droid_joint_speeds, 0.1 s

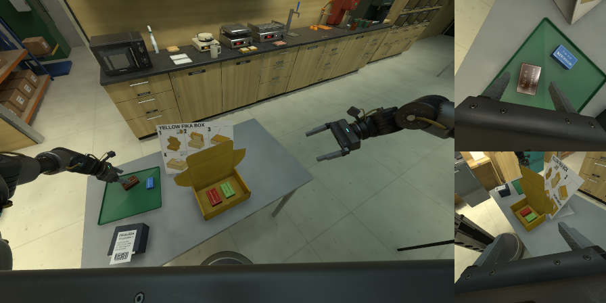R joints 92 69 -102 94 -45 47 -140, 502 -339 381, 3 83 -56, 100 -1 4, 110. L joints 73 52 -127 53 -22 28 -115, 556 550 88, 25 -25 -94, -72 -70 0, 80. Torso joints 917. Base. Camera 126 -2 808, 64 -1 -77, -2 -100 0

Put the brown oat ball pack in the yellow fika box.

[0.00, 0.02, 0.00, 0.02, 0.00, -0.01, 0.00, 0.00, -0.39, -0.23, 0.08, -0.49, 0.23, 0.18, 0.03, 0.27, 0.001, 0.000, 0.000, 0.00]
